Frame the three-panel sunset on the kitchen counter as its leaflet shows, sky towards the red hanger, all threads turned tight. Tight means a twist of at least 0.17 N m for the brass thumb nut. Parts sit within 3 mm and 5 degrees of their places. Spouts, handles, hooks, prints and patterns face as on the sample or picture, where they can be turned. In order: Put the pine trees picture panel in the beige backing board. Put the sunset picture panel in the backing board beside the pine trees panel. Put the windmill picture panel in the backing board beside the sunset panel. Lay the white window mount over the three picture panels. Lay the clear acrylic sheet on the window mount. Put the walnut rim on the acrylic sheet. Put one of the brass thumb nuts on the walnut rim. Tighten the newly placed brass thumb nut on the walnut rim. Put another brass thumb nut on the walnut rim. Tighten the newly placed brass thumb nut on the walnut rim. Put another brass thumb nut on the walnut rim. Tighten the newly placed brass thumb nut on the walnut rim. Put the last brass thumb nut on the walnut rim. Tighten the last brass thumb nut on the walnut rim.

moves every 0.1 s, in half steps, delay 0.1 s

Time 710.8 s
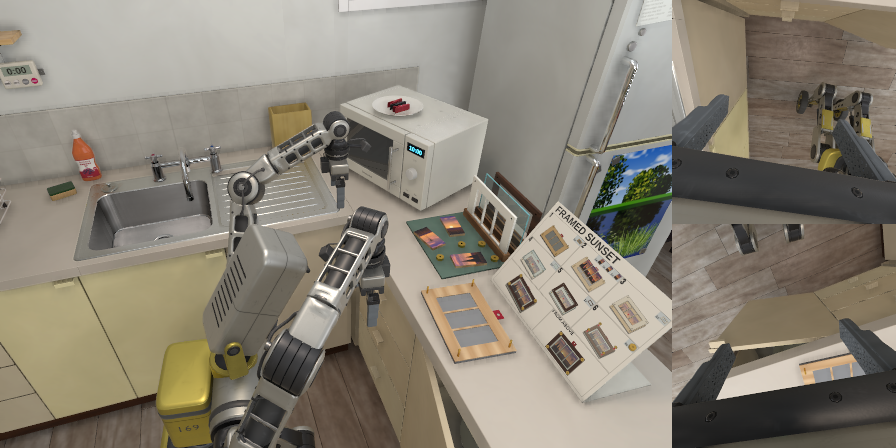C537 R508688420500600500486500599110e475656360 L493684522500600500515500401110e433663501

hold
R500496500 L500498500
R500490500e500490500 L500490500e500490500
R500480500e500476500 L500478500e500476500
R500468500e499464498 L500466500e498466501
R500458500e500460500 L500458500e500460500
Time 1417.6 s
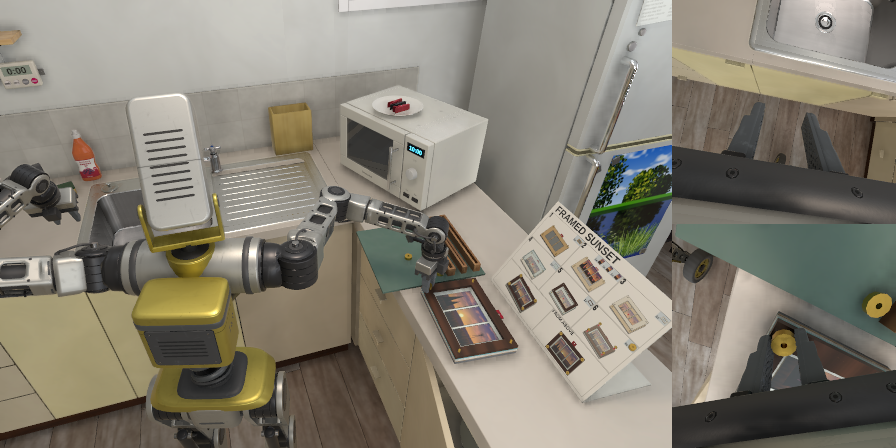C537 R560745488501600500562500579024e491680507 L308685499486587547596500527040e292654407

hold
hold
R500502500500500500500
hold
R500498500
R500492500
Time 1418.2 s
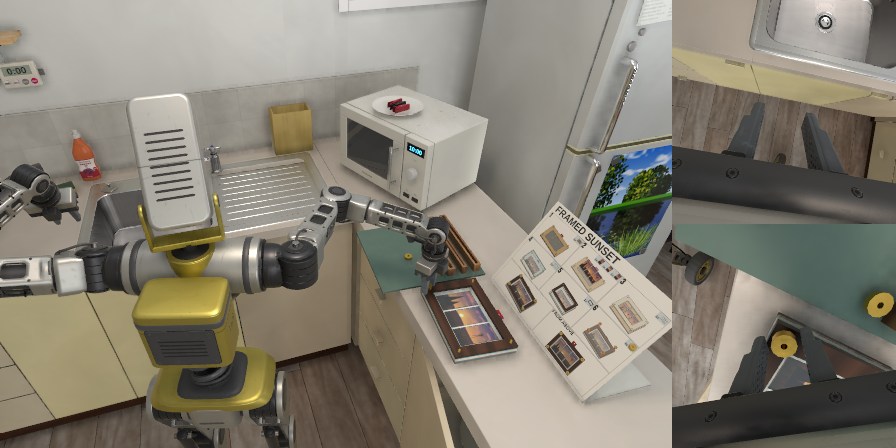C537 R560746488500600500563500578035e491680506 L308685499486587547596500528040e292654407

R499482503500498500500
R499474507500496500505
R495468519500488500500
R490466537500476500500
R485474561500462500500
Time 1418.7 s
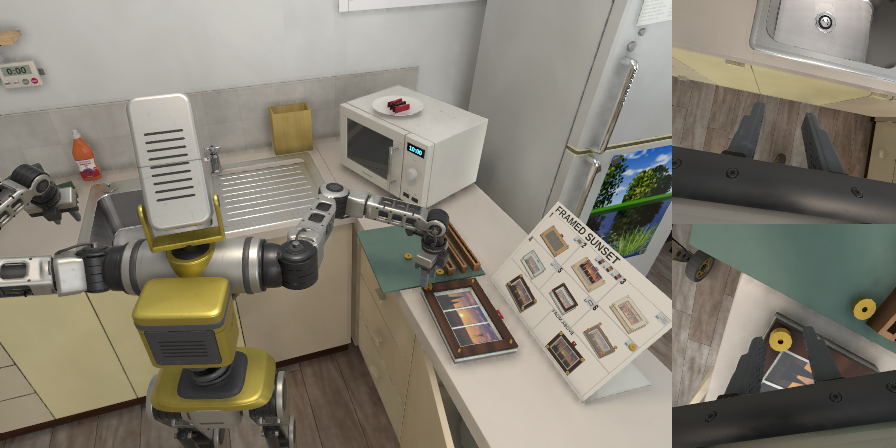C537 R560740491500600500558500582040e490677507 L308685499486587547596500528040e292654407

R483482577499450498500
R480494591500438500500
R478504596500430500500
R479512592500428500500e488502503
R482514584500430500500
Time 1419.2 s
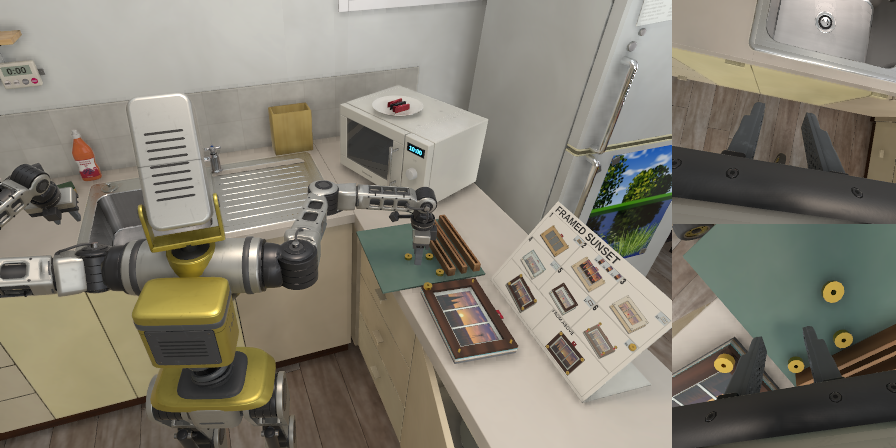C537 R555737514500600500506500600040e483676509 L308685499486587547596500527040e292654407

R485512567500440500500
R488508549502454499500
R494504531502470499500
R496502517500482500500
R499502507500492500500
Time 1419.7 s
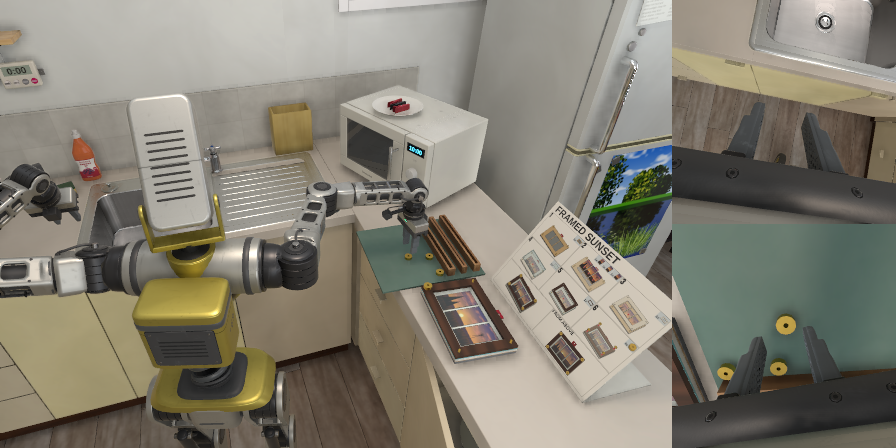C537 R552740528500600500463500593040e482678509 L308685499486587547596500527040e292655407

hold
hold
R500508500
R501518497
R501530497
R501538497501500502500
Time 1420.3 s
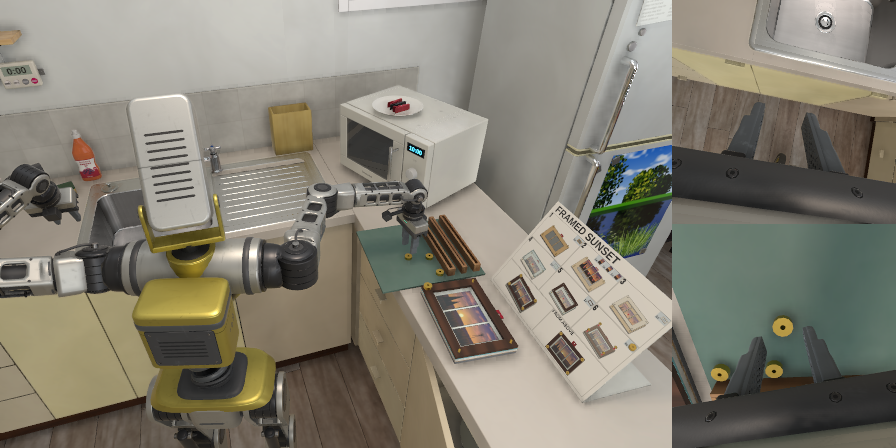C537 R551742529500600500461500592040e482679509 L308685499486587547596500527040e292655407

R500538500
R500532500
R500522500
R500512500
R500506500
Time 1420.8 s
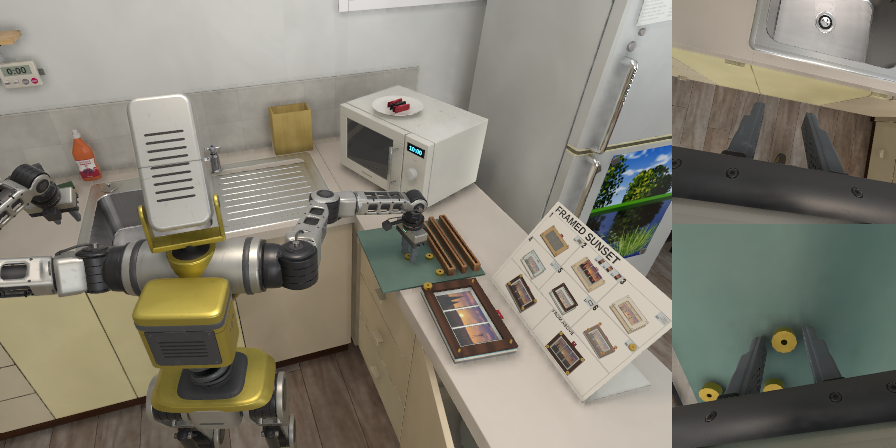C537 R552750529499600500461500592040e484684508 L308685499486587547596500527040e292655407

hold
hold
R500500500500500500494
hold
R500500500500500500494
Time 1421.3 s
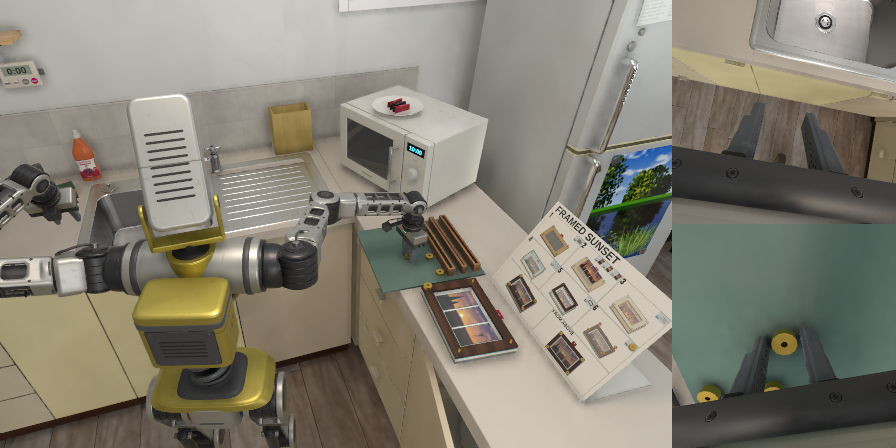C537 R552751529499600500461500592034e484684508 L308685499486587547596500527040e292655407

hold
R500500500500500500494
hold
R500500500500500500494
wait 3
R500494500
R500490500
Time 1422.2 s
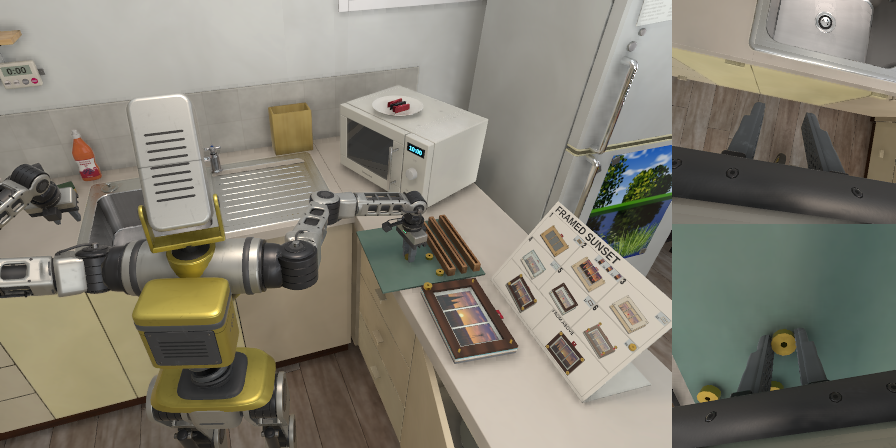C537 R552751529499600500461500592024e484684508 L308685499486587547596500527040e292655407

R504482494500494500500e498484501
R512474486500488500500e503478501
R524464470500480500500
R535460454500468500500
R549460437500456500500
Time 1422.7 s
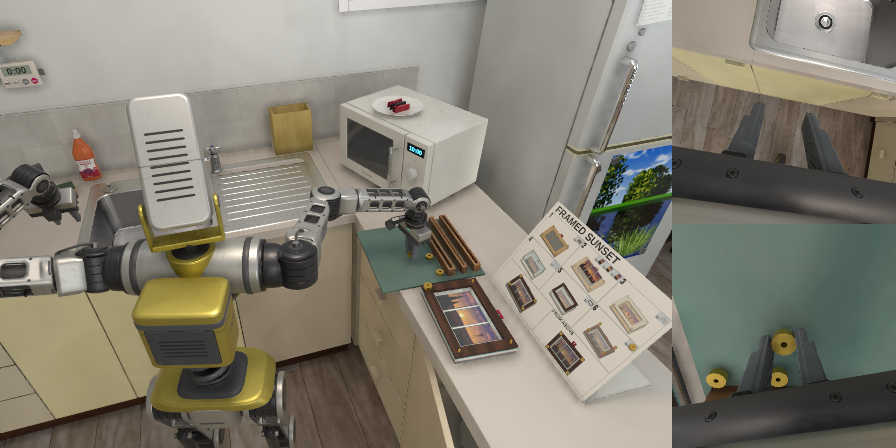C537 R554745525500600500453500588024e485680508 L308685499486587547596500528040e292655407

R561464424500446500500
R567470412500440500500
R570476409500438500500
R570480405499438498500e565492474
R567482403499438498500e565490470
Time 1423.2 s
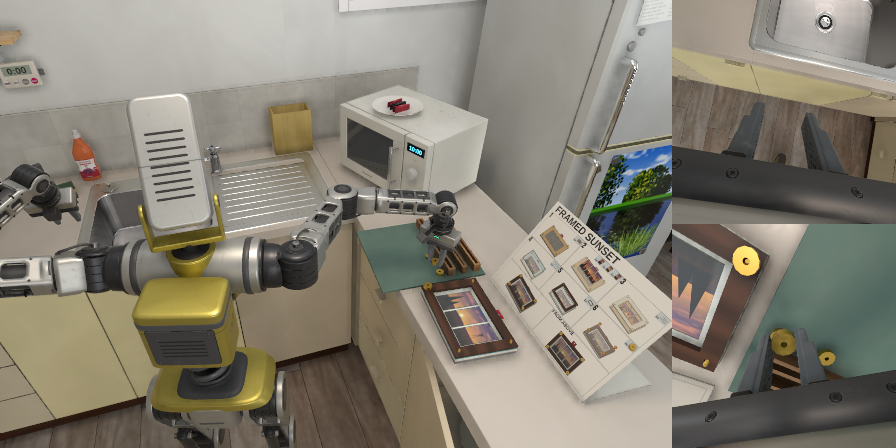C537 R570736504499600501416499555024e498678504 L308685499486587547596500527040e292655407

R567486402500436500500
R567488402500436500500
R564492401499438498500
R561494400499436498500
R560496396500434500500
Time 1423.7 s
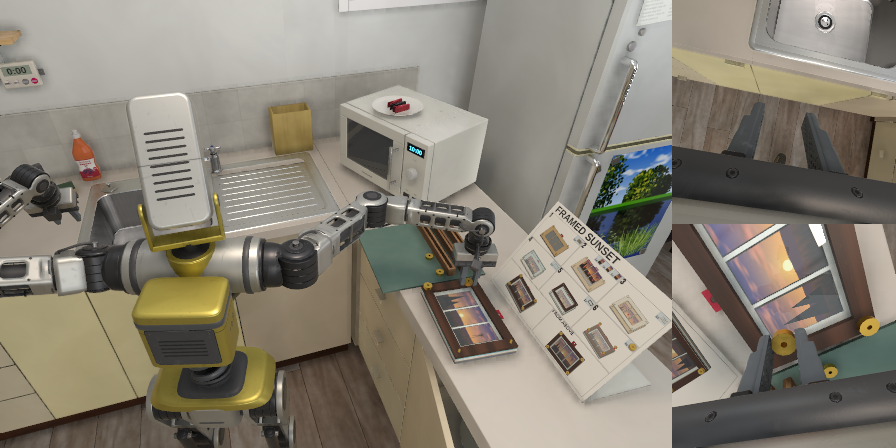C537 R588732477500600500400500499024e518677493 L308685499486587547596500527040e292654407

R557498395500434500500e565498428
R552498399499434498500e558494427 Le501500502
R548498403499434498500
R538500416500442500500
R528500434500454500500
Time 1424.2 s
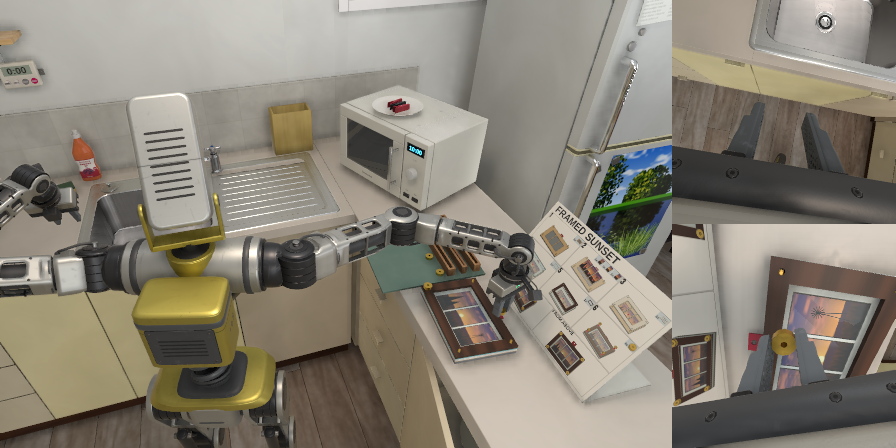C537 R602732449500600500419499442024e534676473 L308685499486587547596500528040e292654407

R518500455501468497500
R510500474499480498500
R504500489
R501500497500498500500
hold
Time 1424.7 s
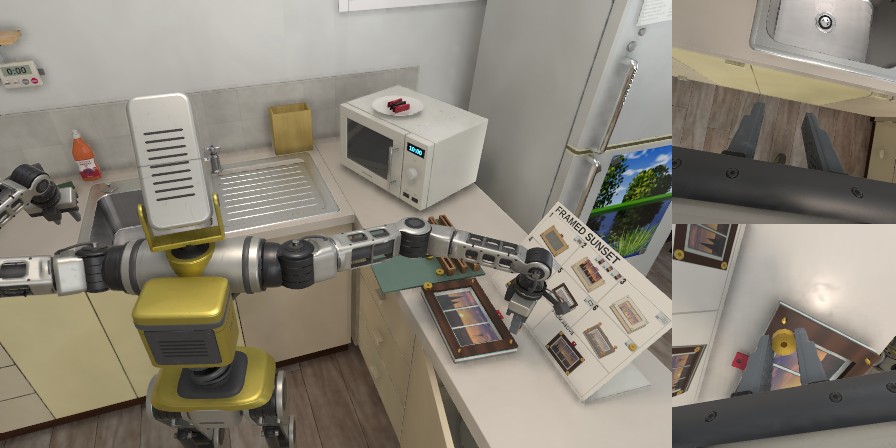C537 R607732438500600500437500422024e539676464 L308685499486587547596500527040e292654407

hold
R500510500
R500522500
R500536500
R500542500
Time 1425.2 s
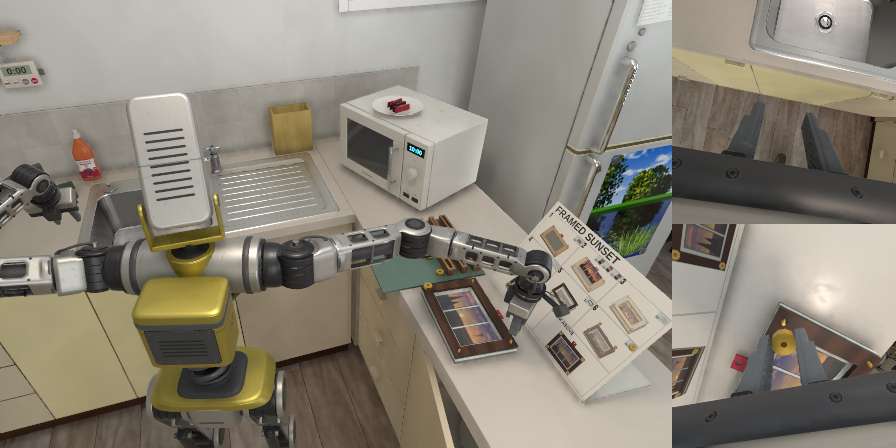C537 R607734438500600500437500422024e539677463 L308685499486587547596500527040e292654407

R500536500
R501526502
R501518502
R500514500
R500510500
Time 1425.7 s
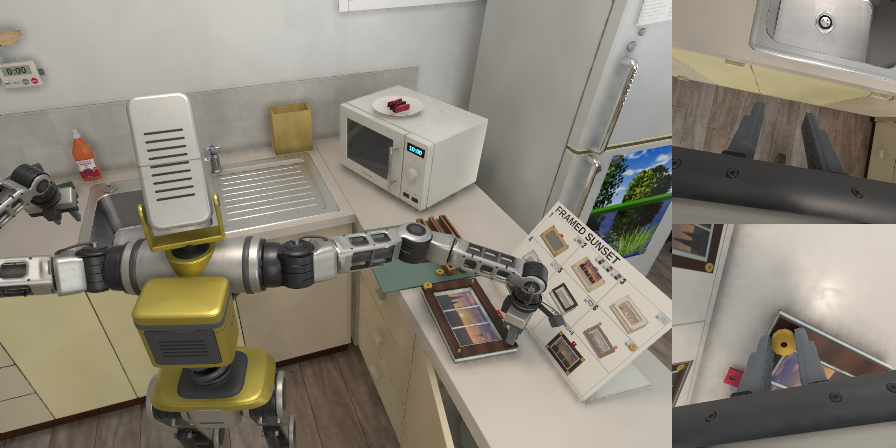C537 R607743438500600500437500422024e539680462 L308685499486587547596500527040e292654407

R500506500
R500504500
hold
R500502500
hold
R500502500500504500500
R500502500500530500500
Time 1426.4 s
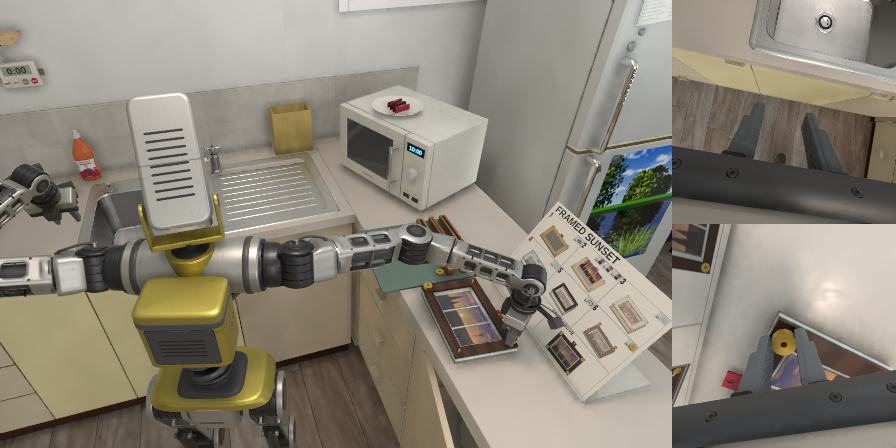C537 R607744438500600500437500422024e539680462 L308685499486587547596500527040e292654407

R500502500500562500500
R500502500500592500500
R500502500500610500500e504494498
R499502498500618500500
R499502498500620500500
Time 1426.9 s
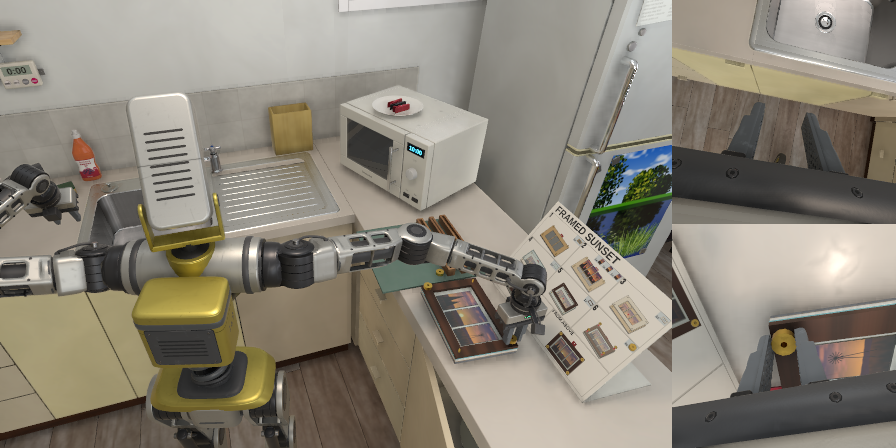C537 R607744438500600500401500485024e539680462 L308685499486587547596500528040e292654407

R499502498500620500500
R499502498500620500500
R497502499500620500500
R497502499500620500500e503494501
R498502501500620500500
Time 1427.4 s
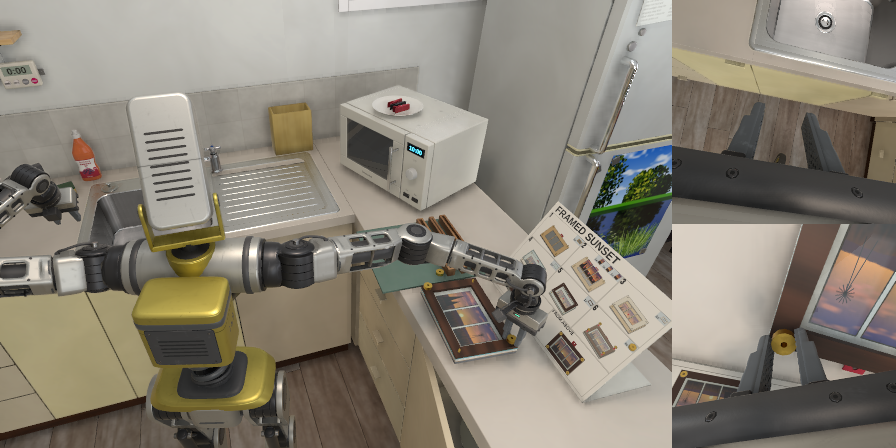C537 R607744438500600500443500582024e539680462 L308685499486587547596500527040e292654407

R500502500500620500500
R498502501501618502500
R498502501500618500500
R498500501500620500500
R498500501501620502500
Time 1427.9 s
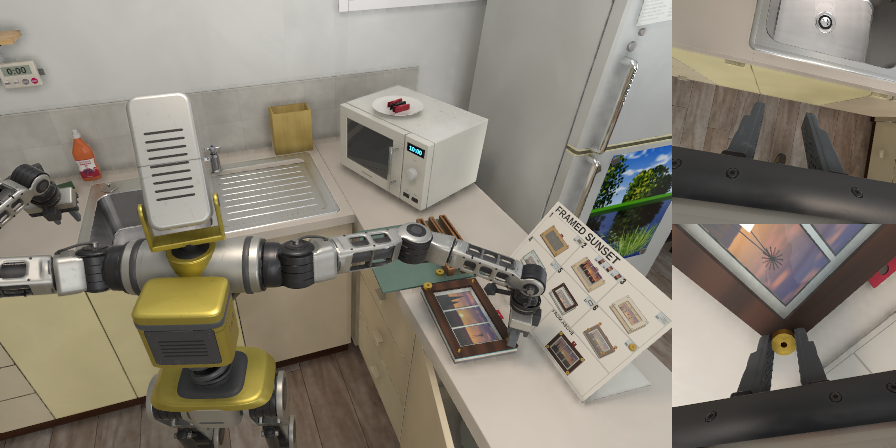C537 R607744438500600500548500588024e539680462 L308685499486587547596500527040e292654407

R498500501501618502500e499492498
R498500501500618500500
R500500500500620500500
R500500500500620500500
R500500500500620500500
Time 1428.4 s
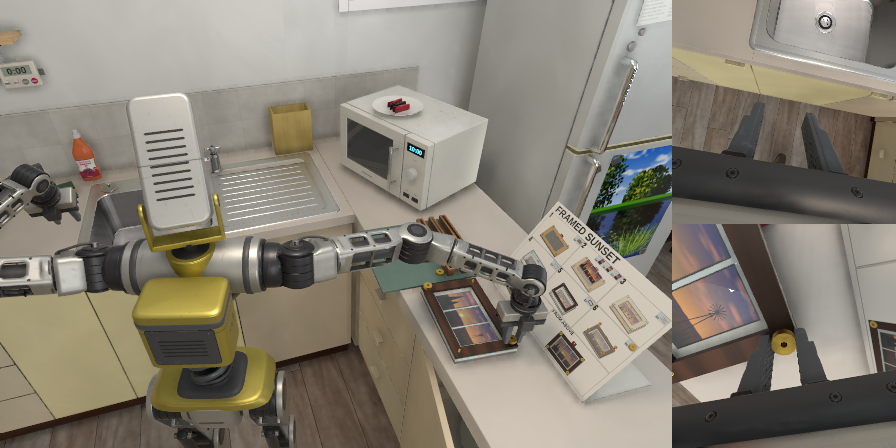C537 R607744438500600500600500495024e539679462 L308685499486587547596500527040e292654407

R500500500500618500500
R500500500500618500500
R500500500500620500500e500494500
R500500500500620500500
R500500500500614500500
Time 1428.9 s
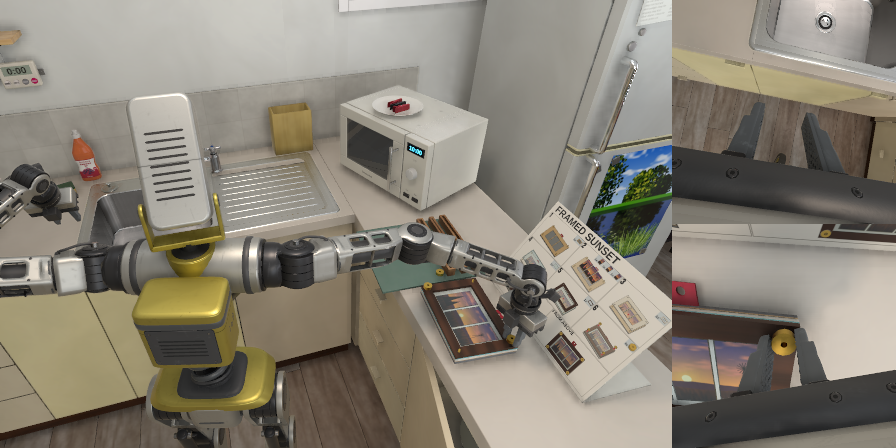C537 R607744438500600500540500408024e540680462 L308685499486587547596500527040e292654407

R500500500500596500500
R498502501500576500500
R498504501500546500500e495510504
R498504501500518500511
R500500500500486500500
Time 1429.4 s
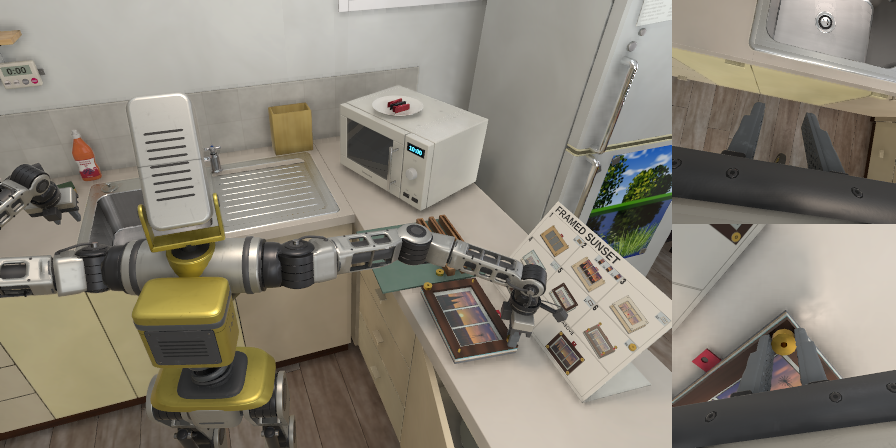C537 R607744438500600500472500404024e539680462 L308685499486587547596500527040e292654407

R502500499500456500500
R502498499500424500500
R500500500500398500500
R500500500500386500500
R498500501500384500500
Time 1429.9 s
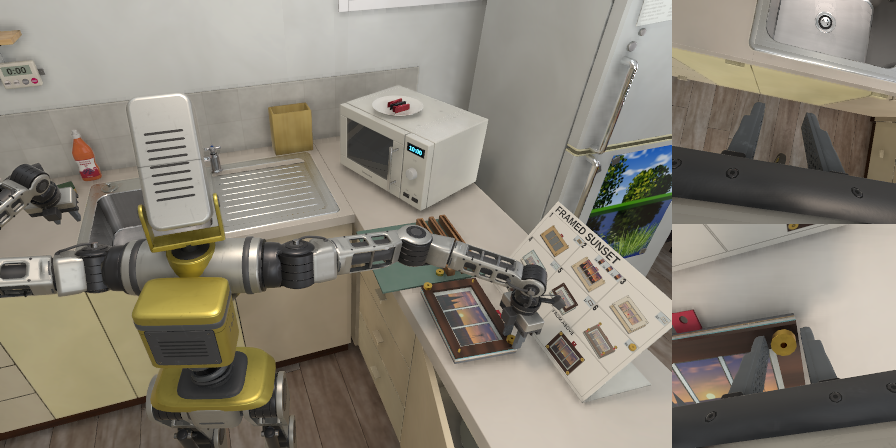C537 R607744438500600500534500406035e539681462 L308685499486587547596500527040e292654407

R500500500500382500500
R501500502500382500500
R500500500500382500500
R500500500500382500500e500498500
R500500500500384500500
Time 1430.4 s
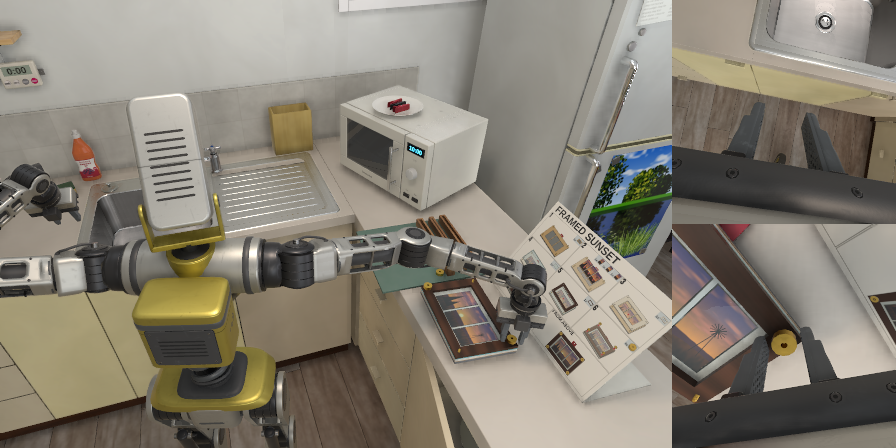C537 R607744438500600500599500488035e539683462 L308685499486587547596500527040e292654407

R500500500500384500500
R500500500500382500500
R500500500500382500500
R500500500500382500500
R498500501500382500500e501500502
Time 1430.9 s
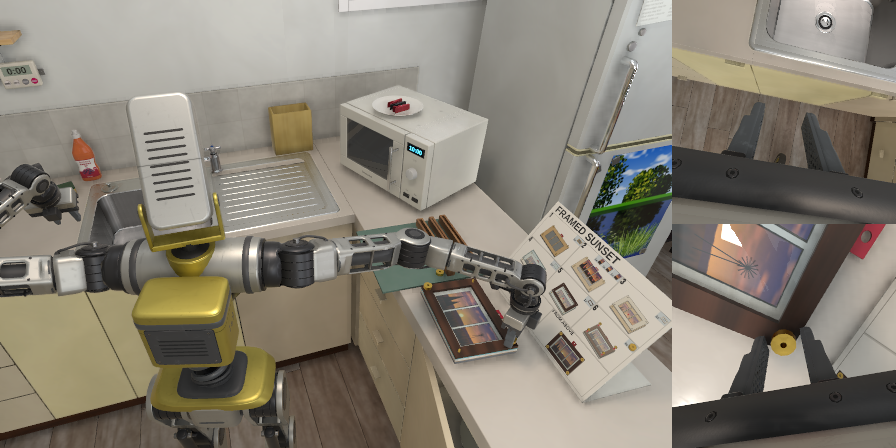C537 R607744438500600500556500583035e539683462 L308685499486587547596500527040e292654407

R499500498500382500500
R500500500501382502500
R499500498500384500500
R500500500500384500500
R500500500500382500500e500500500
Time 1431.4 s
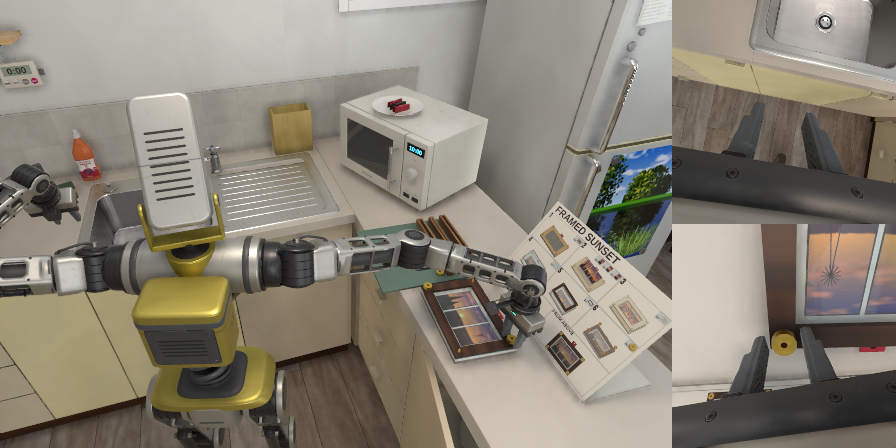C537 R607744438500600500452500588035e539684462 L308685499486587547596500527040e292654407

R500500500500382500500
R500500500500382500500
R500500500500382500500
R500500500500382500500
R500500500500384500494e500500500
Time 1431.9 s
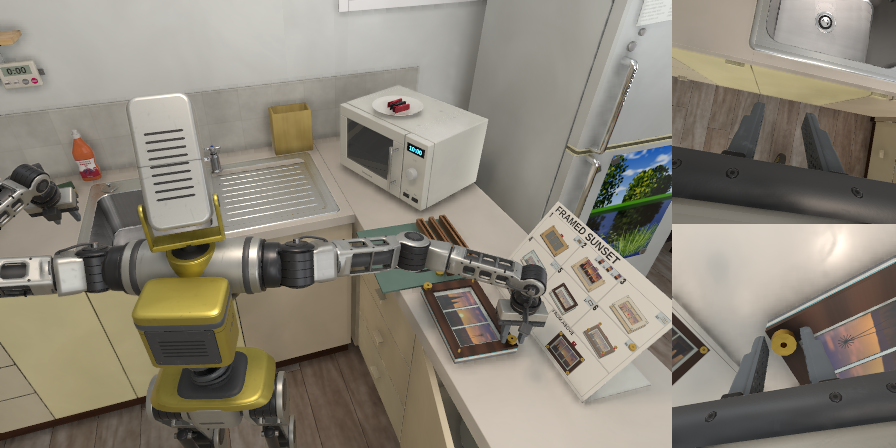C537 R607744438500600500400500497035e539686462 L308685499486587547596500528040e292654407

R500500500500398500500
R500500500500420500500
R500500500500452500494
R500500500500480500500
R500500500500496500494
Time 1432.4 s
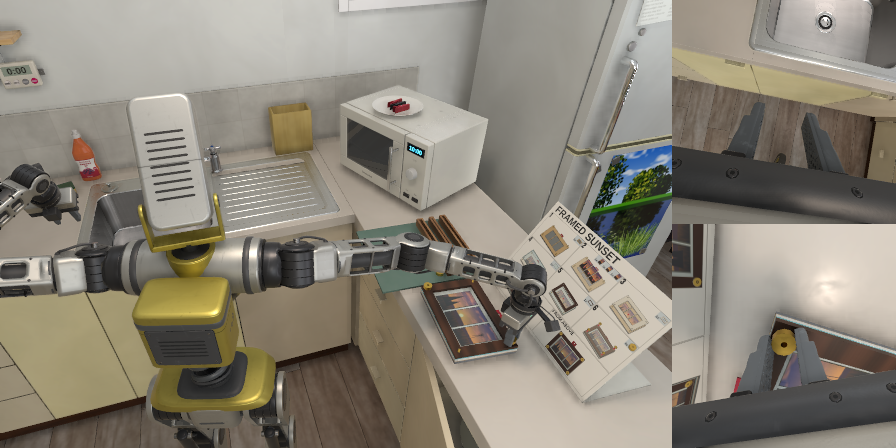C537 R607744438500600500427500432024e539686461 L308685499486587547596500527040e292654407

hold
hold
hold
R500500500500526500500
R500500500500558500500
R500500500500586500500
